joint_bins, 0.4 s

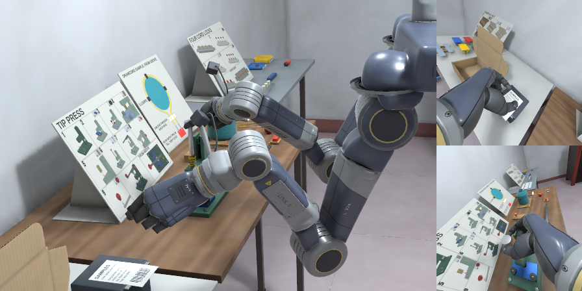R joints -27 44 -16 86 -54 -102 123, 597 -63 228, 85 4 -53, 5 -100 1, 12, tips 15 28 124, 15 64 125, 7 45 63, -10 43 56, -22 41 51. L joints 13 28 31 120 12 -88 41, 491 410 211, 71 -34 -61, -43 -90 0, 19, tips 15 -23 125, 15 -71 125, 6 -44 74, -10 -40 66, -22 -39 60. Torso joints 535. Base. Camera -61 1361 714, 36 -87 -33, -93 -36 -6

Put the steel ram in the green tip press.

128 124 128 126 128 131 132 0 128 128 128 128 128 128 128 128 128 128 128 128 128 128 128 128 128 128 128 128 128 128 50 128 128 128 128 128 128 128 128 128 128 128 128 128 128 128 128 128 128 128
